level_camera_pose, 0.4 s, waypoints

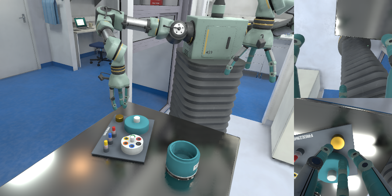R -100 422 774, 6 100 2, 77 -5 63, 28, tips 0 -31 157, 13 12 155, -15 8 155. L 381 210 667, 0 100 0, -99 0 -12, 142, tips 0 82 147, 71 -41 147, -71 -41 147. Base. Camera 517, 2 45 89, 100 -5 0
R475605444506600502577495563028t500500500i500500500m500500500 L595552417500600500401500488142t500500500i500500500m500500500 B500500500

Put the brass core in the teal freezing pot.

R475608443506600502577495563032t500493500
